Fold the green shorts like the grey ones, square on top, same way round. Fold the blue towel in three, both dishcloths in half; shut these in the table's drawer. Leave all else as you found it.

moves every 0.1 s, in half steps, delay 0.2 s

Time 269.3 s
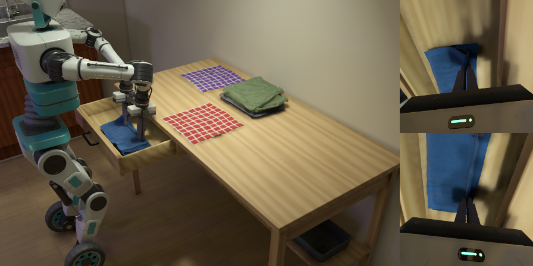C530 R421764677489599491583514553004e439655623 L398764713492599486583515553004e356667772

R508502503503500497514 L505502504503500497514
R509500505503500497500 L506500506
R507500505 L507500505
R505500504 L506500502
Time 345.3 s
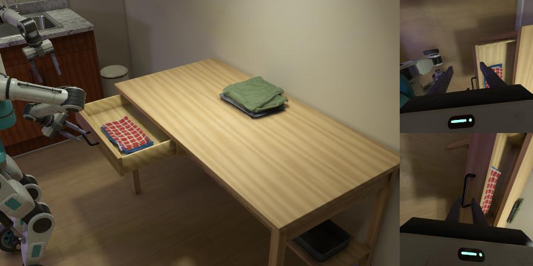C530 R354753666559571538560430539030e374673607 L311698719513599508583484553090e247632763

R500512506 L498482523
hold
R500500500 L500498500
hold
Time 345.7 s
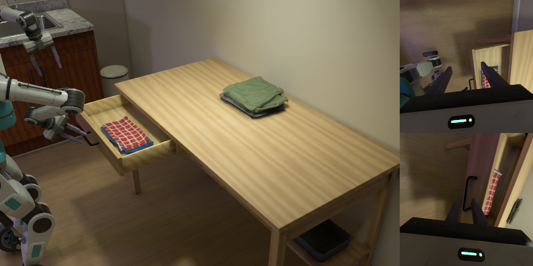C530 R354756668560570539559428537030e372676608 L310693725514599509583483553090e241631764

hold
hold
R511512506
R521524514
R524530515
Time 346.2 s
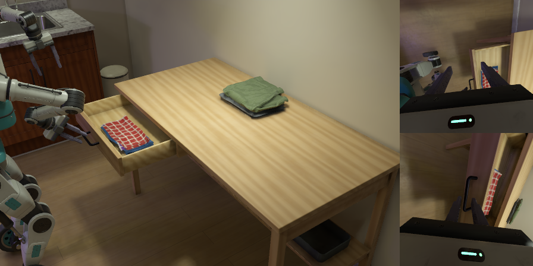C530 R354756668560570539559428538030e372676608 L310693725514599509583483553090e241631764

R521528514e496512494
R512518509e496512492
hold
hold
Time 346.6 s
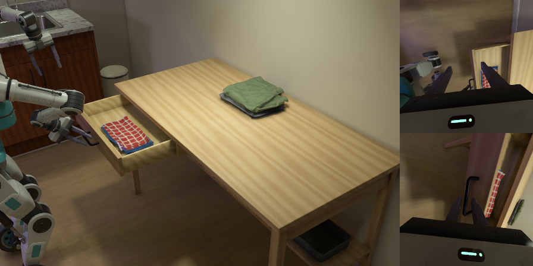C530 R359762671560570539559428538030e372677607 L310693725514599509583483553090e241631764

R500500500500500500469
hold
hold
hold
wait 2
